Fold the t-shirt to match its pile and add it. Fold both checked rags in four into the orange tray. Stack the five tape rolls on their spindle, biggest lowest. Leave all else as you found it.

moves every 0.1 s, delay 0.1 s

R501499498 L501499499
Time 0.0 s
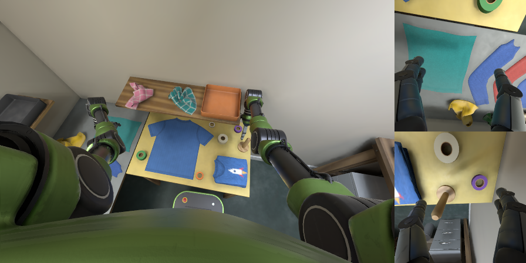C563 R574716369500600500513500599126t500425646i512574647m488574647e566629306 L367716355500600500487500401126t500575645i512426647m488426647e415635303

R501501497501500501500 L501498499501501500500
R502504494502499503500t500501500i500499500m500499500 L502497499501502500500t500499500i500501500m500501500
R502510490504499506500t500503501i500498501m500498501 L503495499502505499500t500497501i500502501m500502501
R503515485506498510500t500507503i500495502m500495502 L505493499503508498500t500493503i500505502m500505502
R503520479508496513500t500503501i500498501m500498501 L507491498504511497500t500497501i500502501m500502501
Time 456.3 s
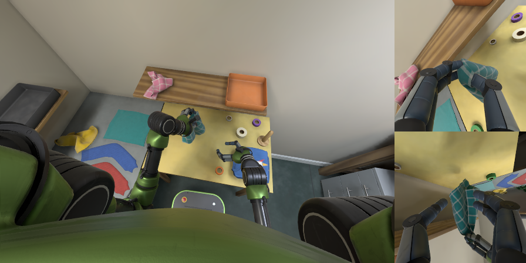C563 R533682319442561554432500427047t500467646i512532646m488532647e555640190 L493649350531550581554561442000t500503641i512496644m488495645e441653244

L499499500495491482500
L500499500495491483500
L499499499494491483500
L500498499494491482500
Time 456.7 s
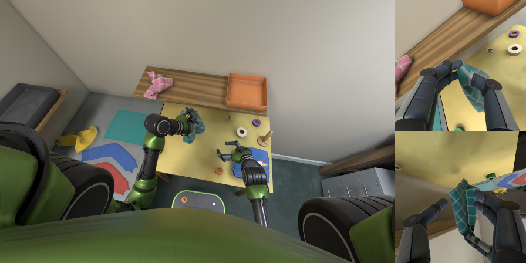C563 R533682319442561554432500427047t500467646i512532646m488532647e555640190 L493649350533549581570545445000t500503641i512496644m488495645e441652241

L500498500494491482500m500513494
L500498500495491482500
L499499500495492484500i500512494
L499499500496493486500
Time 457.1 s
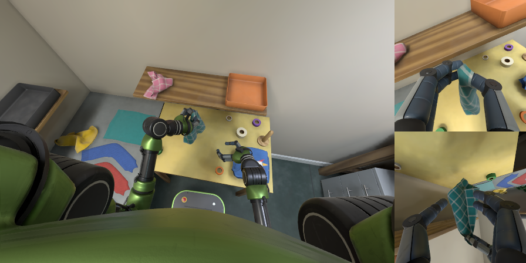C563 R533682319442561554432500427047t500467646i512532646m488532647e555640190 L493649351534548581582527450000t500503641i512496644m488496645e441652238

L499498500497495489500
L500499500497496492500
hold
L500500499
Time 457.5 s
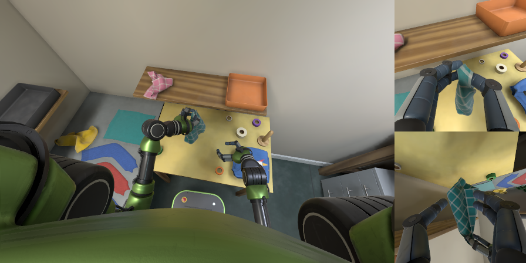C563 R533682319442561554432500427047t500467646i512532646m488532647e555640190 L493648351535547581587516453000t500503641i512496644m488496645e441652236

hold
hold
hold
hold
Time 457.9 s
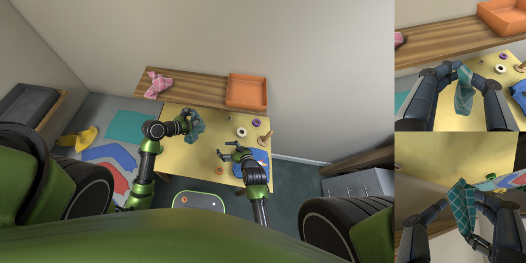C563 R533682319442561554432500427047t500467646i512532646m488532647e555640190 L493648351535547581587516454000t500503641i512496644m488496645e440652236

hold
hold
hold
hold
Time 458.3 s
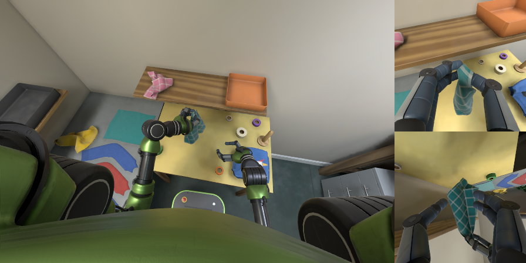C563 R533682319442561554432500427047t500467646i512532646m488532647e555640190 L493648351535547581587516454000t500503641i512496644m488496645e440652236

hold
hold
hold
hold
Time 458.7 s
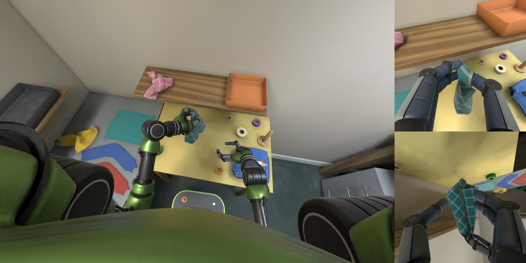C563 R533682319442561554432500427047t500467646i512532646m488532647e555640190 L493648351535547581587516454000t500503641i512496644m488496645e440652236

hold
hold
hold
hold
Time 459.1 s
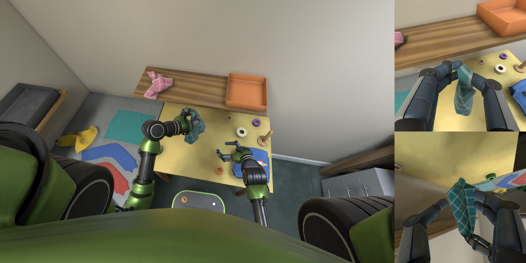C563 R533682319442561554432500427047t500467646i512532646m488532647e555640190 L493648351535547581587516454000t500503641i512496644m488496645e440652236

hold
hold
hold
hold
hold
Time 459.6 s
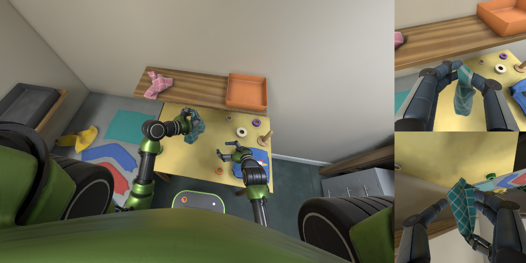C563 R533682319442561554432500427047t500467646i512532646m488532647e555640190 L493648351535547581587516454000t500503641i512496644m488496645e440652236

hold
hold
hold
hold
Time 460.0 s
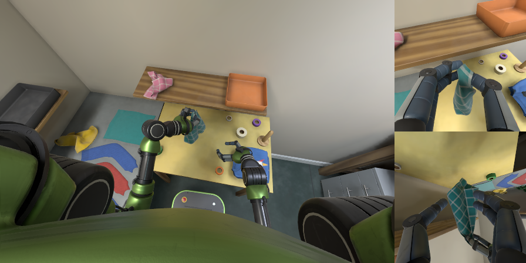C563 R533682319442561554432500427047t500467646i512532646m488532647e555640190 L493648351535547581587516454000t500503641i512496644m488496645e440652236

hold
hold
R498500501500498500500
R497501503500497500500t500501500m500499500 L501499500500501500500
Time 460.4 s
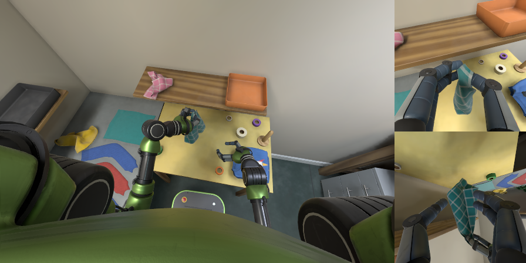C563 R533682319442561554432500427047t500467646i512532646m488532647e555641190 L493648351535547581587516454000t500503641i512496644m488496645e440652236

R495503506500495499500t500504499i500497500m500497499 L502499499500503500500
R493504508499493499500t500502500m500498500 L503499500500505500500
R490505511499490499500t500505499i500496499m500496499 L504500499500507500500
R488506513499488499500t500501500i500497500m500498500 L504500500500508500500
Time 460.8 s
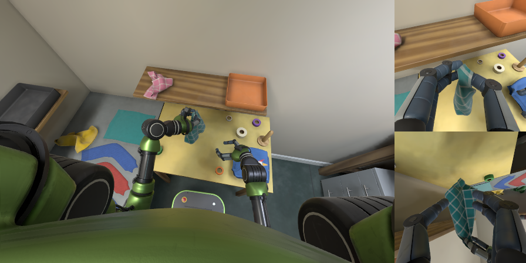C563 R530683321439562549437500422042t500470645i512529646m488529646e554643194 L494648351538547579585516450000t500503641i512496644m488496645e441652237

R487507515500487498500t500504500i500497500m500497500 L505500499500508500500
R487507515500487498500t500501501 L505499500500508500500
R487507515500487498500t500505500i500497500m500497500 L505499499500508500500
R487507515499487499500t500501500 L505499499500508500500
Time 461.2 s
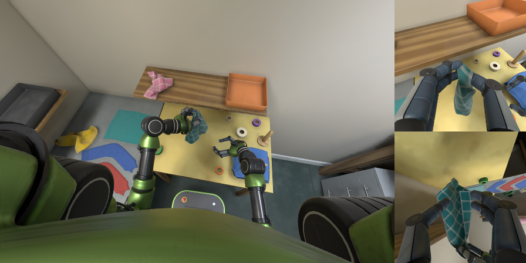C563 R526686326434564540449501414036t500473645i512527646m488527646e553647202 L496648350545547576580516442000t500503641i512496644m488496645e442652240

R487507515499487499500t500504499i500497500m500497500 L505499499500508500500
R487507515499487499500t500501500 L505499499500509500500
R487507515500487499500t500504499 L505499499500509499500
R487507515500487498500t500501501i500498501m500498501 L505500499500509499500
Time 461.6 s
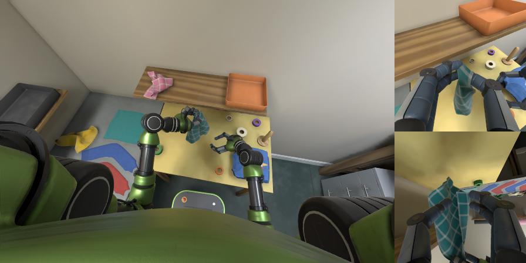C563 R522688331430565529462500407031t500476645i512524646m488524646e553650212 L498648350552547571574516435000t500503641i512496644m488496645e443653244

R487507515500487498500t500504499i500497499m500497499 L506500499500508500500
R487506515499488498500t500500501i500498500m500498500 L505500498500508500500
R488506514499489499500t500504499i500497499m500497499 L505499498500508500500
R490505511499490499500t500500501i500499501m500499501 L504499499500507500500
